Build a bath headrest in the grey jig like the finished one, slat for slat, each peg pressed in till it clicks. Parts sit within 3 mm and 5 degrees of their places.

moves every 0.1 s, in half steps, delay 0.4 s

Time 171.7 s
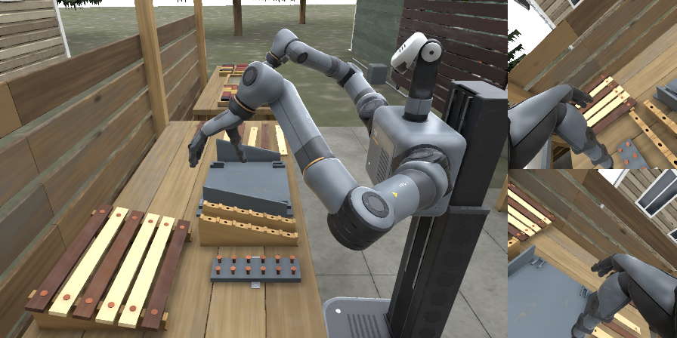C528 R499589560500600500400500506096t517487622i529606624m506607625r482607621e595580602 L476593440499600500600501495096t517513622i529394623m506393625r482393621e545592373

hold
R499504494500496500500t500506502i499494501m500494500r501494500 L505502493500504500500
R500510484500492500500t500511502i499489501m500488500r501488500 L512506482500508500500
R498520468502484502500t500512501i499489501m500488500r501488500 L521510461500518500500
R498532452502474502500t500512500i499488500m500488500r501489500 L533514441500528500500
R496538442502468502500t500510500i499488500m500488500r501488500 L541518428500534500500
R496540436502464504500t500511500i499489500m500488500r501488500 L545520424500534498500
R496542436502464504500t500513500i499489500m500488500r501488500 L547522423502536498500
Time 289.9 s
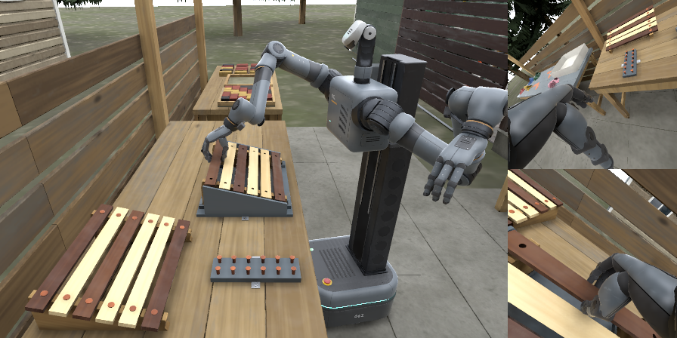C528 R458646549496600493400495498033t517521624i526571624m506570624r485571621e518563630 L617611434500600500577500564096t517513622i529394623m506393625r482393621e667632495

Rt500499500m500501500
R500500500t500499500i500502500m500502500r500502500
Rt500499500i500502500m500503500r500503500
Rt500498500i500503500m500503500r500503500
Rt500497500i500503500m500503500r500503500
Rt500498500r500503500
Rm500502500
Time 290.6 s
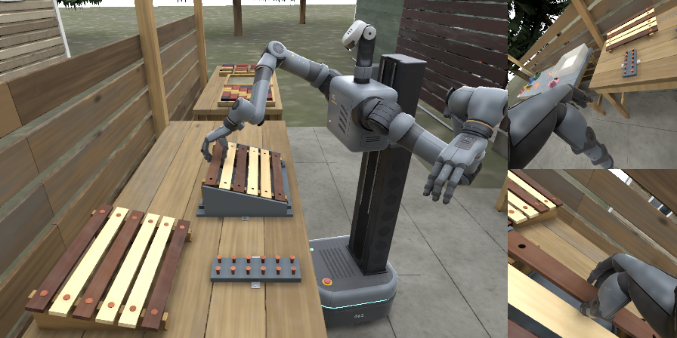C528 R458646549495600493400495498037t517519624i526572625m506572624r485572621e518563630 L617611434500600500577500564096t517513622i529394623m506393625r482393621e667632495

hold
hold
hold
R500484500e508486497
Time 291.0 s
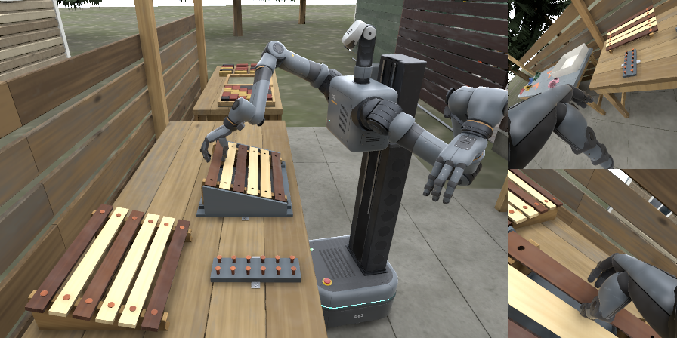C528 R458646549495600493400495498043t517517624i526576625m506576625r485576621e518563630 L617611434500600500577500564096t517513622i529394623m506393625r482393621e667632495

R500466500
R500458500
R502462500t500501500
R500476500
Ri500501500
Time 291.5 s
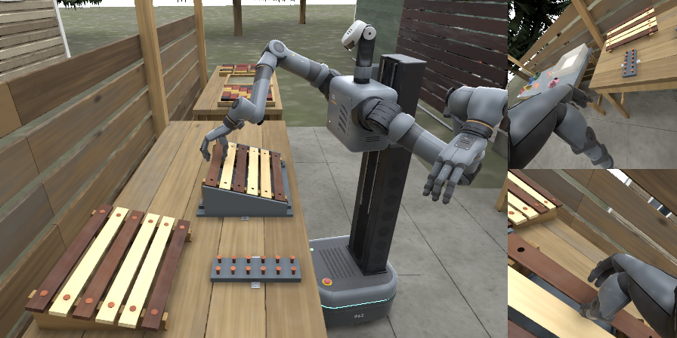C528 R458643549495600493400495498043t517516624i526576625m506576625r485577621e520560630 L617611434500600500577500564096t517513622i529394623m506393625r482393621e667632495

hold
hold
hold
Lm500507500r500502500
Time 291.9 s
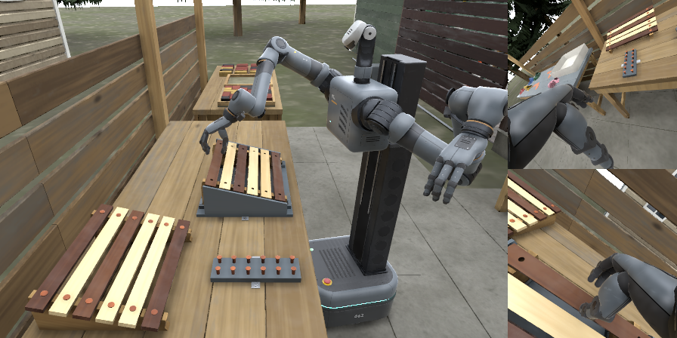C528 R458637549496600493400495498043t517517624i526576625m506576625r485577621e521558631 L617611434500600500577500564096t517513622i529394623m506393625r482393621e667632495

Lm500533495r502520501
Li500501500m500555474r504551488
Lm500551458r505562459
Lm500528461r503543450
Lm500509478
Lm500503492r500502485
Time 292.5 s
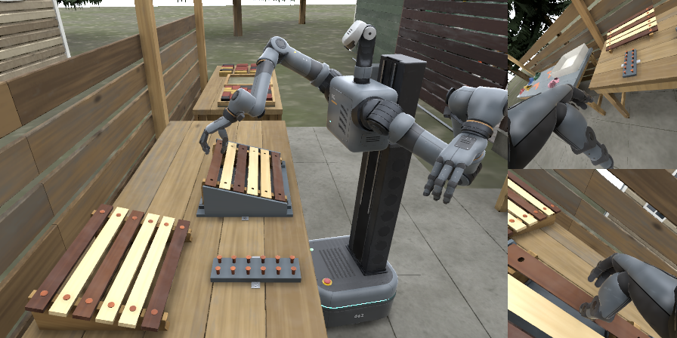C528 R458637549496600493400495498043t517517624i526577625m506576625r485577621e521558631 L617611434500600500577500564091t517513622i529394624m506415622r483406622e667632495

Lm500501495r500501494
Lr500499495
R500492500e502490498 L500492500e500492500
R500480500e502478498 L500480500e500480500
